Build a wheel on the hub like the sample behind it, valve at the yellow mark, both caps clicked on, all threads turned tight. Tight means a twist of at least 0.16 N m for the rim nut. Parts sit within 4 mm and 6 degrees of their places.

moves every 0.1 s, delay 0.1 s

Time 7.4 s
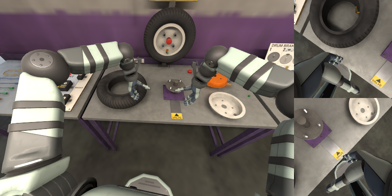C550 R547611346427567512566574489081t513490603i518589604m503590605r489590602e586546284 L495611354573567488566426489081t513510603i518411604m503411605r489410602e437542307

hold
R499499497 L499499498
R499499497 L499498497
hold
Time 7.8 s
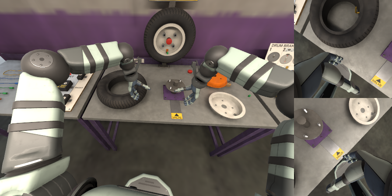C550 R547611345427567512566574489081t513490603i518589604m503590605r489590602e587546284 L495611354573567488566426489081t513510603i518411604m503411605r489410602e438541306

L500499498
L500500499500500499500
hold
B501499500
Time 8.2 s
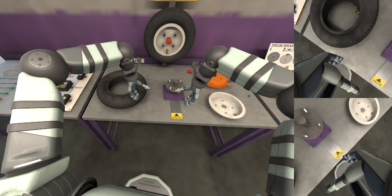C550 R547611345427567512566574489081t513490603i518589604m503590605r489590602e587546284 L495611354573567488566426489081t513510603i518411604m503411605r489410602e437541306

B504495501
B508489501
B512482502
B517476503
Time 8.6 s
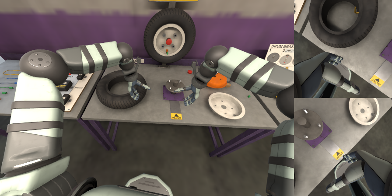C550 R547611346427567512566574490081t513490603i518589604m503590605r489590602e588546284 L495611354574566488565425489081t513510603i518411604m503411605r489410602e438542307

B521470504
B525465504
B528460504
B531456505
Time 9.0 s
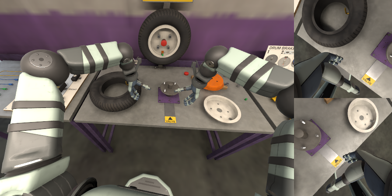C550 R547611346427567512566574489081t513490603i518589604m503590605r489590602e587547284 L495611354574566488565425489081t513510603i518411604m503411605r489410602e438542307

B533452506
B536448506
B539445506
B541442507
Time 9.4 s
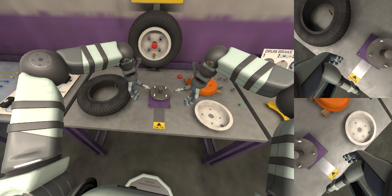C550 R547611345427567512566574489081t513490603i518589604m503590605r489590602e590546286 L495611354574566488565425489081t513510603i518411604m503411605r489410602e441542308

B542441507
B542440507
B543439507
B543439508
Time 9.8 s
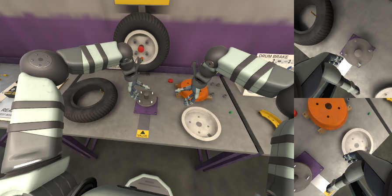C550 R547611345427567512566574489081t513490603i518589604m503590605r489590602e587546284 L495611354574566488566425489081t513510603i518411604m503411605r489410602e437542306

B543439507
B542440507
B541443507
B539445507
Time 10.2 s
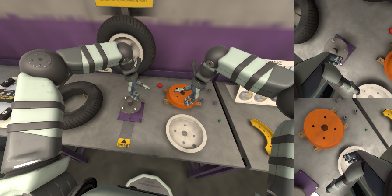C550 R546611345427567512566574489081t513490603i518589604m503590605r489590602e589546285 L495611354574567488566425489081t513510603i518411604m503411605r489410602e439542308

B537448506
B534452505
B531456505
B527460505
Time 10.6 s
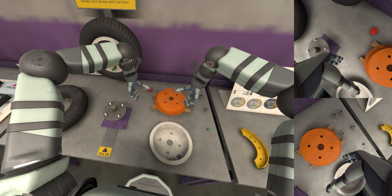C550 R546611345427567512566574489081t513490603i518589604m503590605r489590602e589546285 L495611354574567488566425489081t513510603i518411604m503411605r489410602e438541307

B524466504
B520471503
B517477503
B512482503
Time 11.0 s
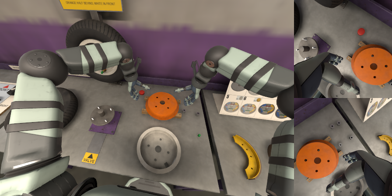C550 R546611345427567512566574489081t513490603i518589604m503590605r489590602e587546284 L495611354574567488566425489081t513510603i518411604m503411605r489410602e437541306

B508488501
hold
R498499497
hold
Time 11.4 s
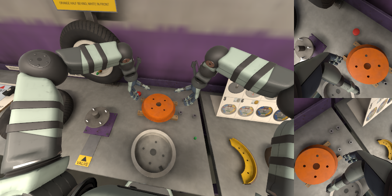C550 R546611345427567512566574489081t513490603i518589604m503590605r489590602e586546283 L494611353574567488566425489081t513510603i518411604m503411605r489410602e435541306

hold
hold
hold
hold
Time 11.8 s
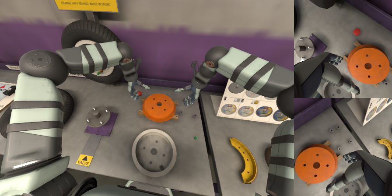C550 R547611345427567512566574490081t513490603i518589604m503590605r489590602e587546284 L495611354574566488565425489081t513510603i518411604m503411605r489410602e437542307

hold
hold
hold
hold
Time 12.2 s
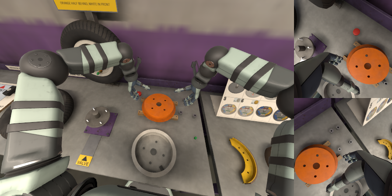C550 R546611345427567512566574489081t513490603i518589604m503590605r489590602e587546284 L495611354574566488566425489081t513510603i518411604m503411605r489410602e437542306

R500508506500498500500 L499508502500498500500
R500518514500496500500e483506511 L499517506500496500500
R500527521500495500500e475511517 L498525511500495500500
R499531525500494500500 L498529513500494500500
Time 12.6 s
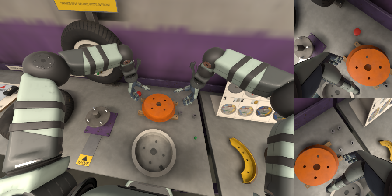C550 R546615348426567510566574491081t513490603i518589604m503590605r489590602e584548286 L495614355574566490566425491081t513510603i518411604m503411605r489410602e437544308

R499534525500494500500 L498532512500494500500
R498535521500495500500 L500533509500494501500
R497534512500497500500 L502533505
R496532504501498500500 L504532501501498500500
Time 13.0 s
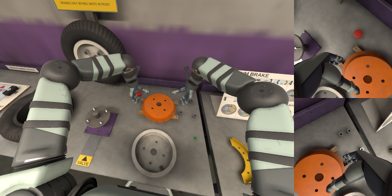C550 R546631359426567503567574497081t513490603i518589604m503590605r489590602e570559294 L495630361574567496567426497081t513510603i518411604m503411605r489410602e441554311

R496529499 L505529498
R495526498 L505525497
R493521498 L507520498
R491516498 L508516498
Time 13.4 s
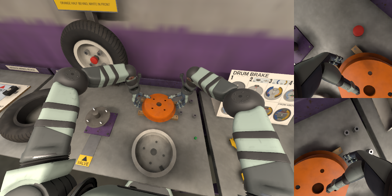C550 R544643360426567503567574498081t513490603i518589604m503590605r489590602e568566296 L496642361574567497567426498081t513510603i518411604m503411605r489410602e442560314

R490509498 L510509498
R490503498 L510503498
hold
R496499497 L503499498
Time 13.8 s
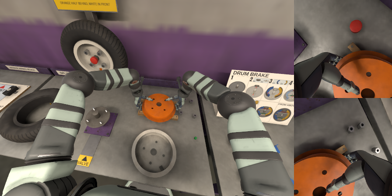C550 R541646360426567503567574498081t513490603i518591603m503590605r489590602e567568296 L500645361574567498567426498081t513510603i518410604m503411605r489410602e445562314

Ri500496502 Li500503501
Ri500495502
Rt500501501i500495502m500498500r500498500 Lt500499500m500502500r500502500
Rt500505501i500496501m500495500r500495500 Lt500495501m500505500r500505500
Rt500508501i500497501m500492500r500492500 Lt500492501m500508500r500508500
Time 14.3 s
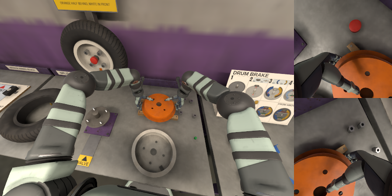C550 R541646360426568503568574498081t513490603i518592603m503589605r490589602e566568296 L500645361574567498567426498081t513510603i518408603m503411605r489411602e445562314

Rt500511501m500490500r500501500 Lt500490501i500502501m500510500r500499500
Rt500510501m500489500r500502500 Lt500489500m500507500r500499500
Rt500507500m500501500 Lt500489500m500498500
Lt500489500
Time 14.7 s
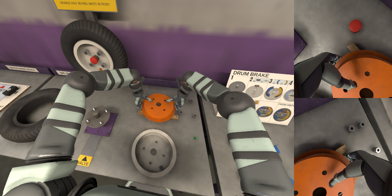C550 R541647360426568503568574498073t512501605i518590604m503581605r489589602e567568296 L500646361574567498567426498072t513497605i518408603m503418605r489412602e445562314

Rt500502498 Lt500489500
Rt500502498 Lt500494500i500508503m500505500r500502501
Rt500506499 Lt501485498i500514504m500509500r500504501
Rt500506500 Lt502476494i499521505m500512500r500505501
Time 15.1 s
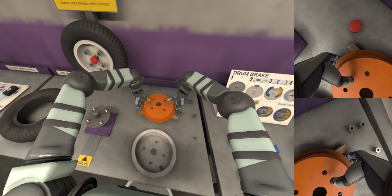C550 R541646360426568503568574498068t513507604i518591604m503584605r489589602e567568296 L500646361574567498567426498058t513485604i518409604m503418605r489413602e445562314

Rt500507500 Lt502475493i499522505m500511500r500505501
Rt500505500i500497501m500499500r500499500 Lt502475490i499522503m500517498r500505501
Rt501514498i499491503m500495500r500498501 L504497497t502476491i500528501m500517498
Rt502524495i499484505m500491501r500496501 Li500527501m500515498
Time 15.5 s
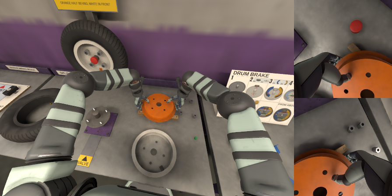C550 R541646360427568503568573498062t513513604i518591603m503584605r489588602e567568296 L500646361574567498567426498046t513477603i517414605m503423605r489417603e445562314

Rt502530491i499478505m500489500r500494501 Li500523501m500513499
Rt502522492m500490500 Lt502474490i500520501
Rt502524491i499475503m500486499r500495501
hold
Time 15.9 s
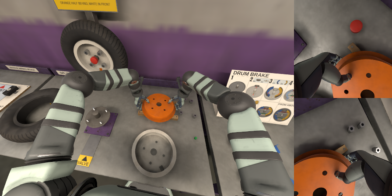C550 R541647360426567503567574497048t513524603i518587605m503580605r489586602e567568296 L499646361575566498566425498044t513478603i518418605m503424605r489418603e444563314

hold
R495496497t503525490i499479502 L505495497
R495487497 L505486497
R495476496 L505475497
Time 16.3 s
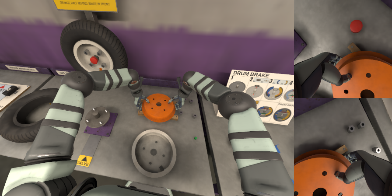C550 R541646360426567503567575497046t513524603i517585605m503579605r489585603e568568296 L499645361575566498566425498044t513478603i518418605m503424605r489418603e444562314

R494468490 L504467491
R494465482 L503465483
R493467470499499499500 L501466470t504475491i499520501
R492471459 L500470459
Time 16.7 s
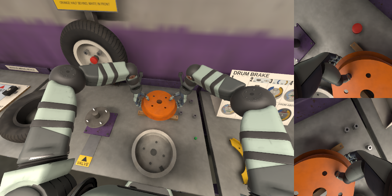C550 R541634356425566503566575498046t513524603i517585605m503579605r489585603e572560293 L499634357575566498566425498044t513478603i518418605m503424605r489418603e440555312

R491473453500499499500 L499473453500500501500
R491474452 L499473452
R491475454 L498474453e482488490
R491476457 L499476456
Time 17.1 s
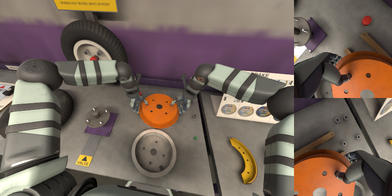C550 R538625338425566503566575498046t513524603i517585605m503579605r489585603e587552285 L497624339575566498566425499044t513477603i518418605m503424605r489418603e429548307

R492481466e510484486 L499481466
R494486475 L500485475
R495492486500499498500 L502491486
hold
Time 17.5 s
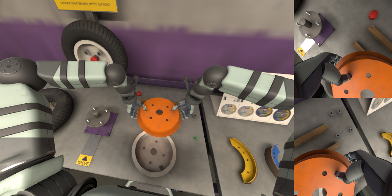C550 R537618326425566503566575498046t513524603i517585605m503579605r489585603e595547279 L495617327575566498566425498044t513477603i518418605m503424605r489418603e422545304

Rt504524491i500481503
hold
hold
B500505500
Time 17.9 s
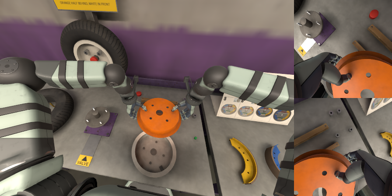C550 R537618325425566502566575498046t513524603i518586605m503579605r489585603e595547278 L495617326575566498566425499044t513477603i518418605m503424605r489418603e421544303

B499514500
R495497498 B499525501
B498535501
B498544501
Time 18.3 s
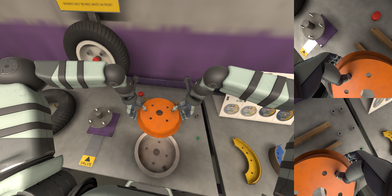C550 R536618326425566503566576498046t513524603i518586605m503579605r489585603e595547278 L494617327575567498567425499044t513477603i518418605m503424605r489418603e421545303

B498551501
B498556502
B497561502
B496564502
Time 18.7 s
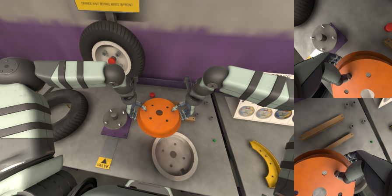C550 R537618325425566502566575498046t513524603i518586605m503579605r489585603e595546278 L495617326575566498566425499044t513477603i518418605m503424605r489418603e421544303

B497566502
B497565502
B497564502
B497560501
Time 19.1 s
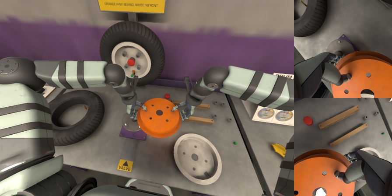C550 R537618325425566502566575498046t514524603i518586605m503579605r489585603e596546278 L496617326575566498566425499044t513477603i518418605m503424605r489418603e422544303

B498555501
Lt503476491i499519501m501513498r500501500 B498548501
B498540502
B498531501
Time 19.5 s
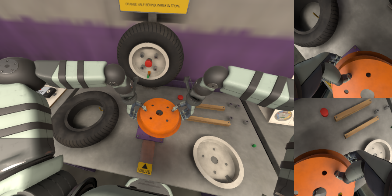C550 R537618325425566502566575498046t514524603i518586605m503579605r489585603e599546277 L496617326575566498566425499044t513477603i518418605m503424605r489418603e425544303

B499521501
R500498498 B500511500
Rt502523491i498481502r501497500
hold
